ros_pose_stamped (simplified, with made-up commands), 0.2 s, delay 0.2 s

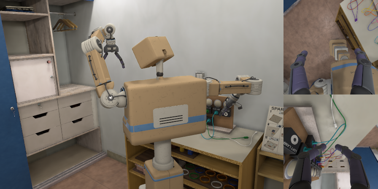R 242 -582 184, 42 30 -86, -53 85 4, 23, tips 0 -20 146, 0 19 147. L 333 197 588, 15 -1 -99, 0 -100 1, 126, tips 0 75 146, 0 -74 147. Base. Camera -1090 443 741, 93 -28 -23, -30 -95 -5
right_pose: {position: {x: 0.2421, y: -0.5817, z: 0.1844}, orientation: {x: -0.261, y: 0.927, z: 0.091, w: 0.252}}
right_gripper: {position: 0.0233}
right_thumb: {thumb_x: 0.0000, thumb_y: -0.0205, thumb_z: 0.1460}
right_index: {index_x: 0.0000, index_y: 0.0195, index_z: 0.1465}
left_pose: {position: {x: 0.3325, y: 0.1971, z: 0.5885}, orientation: {x: 0.997, y: -0.001, z: 0.077, w: 0.003}}
left_gripper: {position: 0.1261}
left_thumb: {thumb_x: 0.0000, thumb_y: 0.0746, thumb_z: 0.1460}
left_index: {index_x: 0.0000, index_y: -0.0741, index_z: 0.1465}
base: {forward: 0.0000, left: 0.0000, turn_left: 0.000}

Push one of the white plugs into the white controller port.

right_pose: {position: {x: 0.2363, y: -0.5648, z: 0.1056}, orientation: {x: -0.401, y: 0.872, z: 0.113, w: 0.256}}
right_gripper: {position: 0.0237}
right_thumb: {thumb_x: 0.0000, thumb_y: -0.0207, thumb_z: 0.1460}
right_index: {index_x: 0.0000, index_y: 0.0202, index_z: 0.1464}
left_pose: {position: {x: 0.3331, y: 0.1968, z: 0.5881}, orientation: {x: 0.997, y: -0.001, z: 0.077, w: 0.003}}
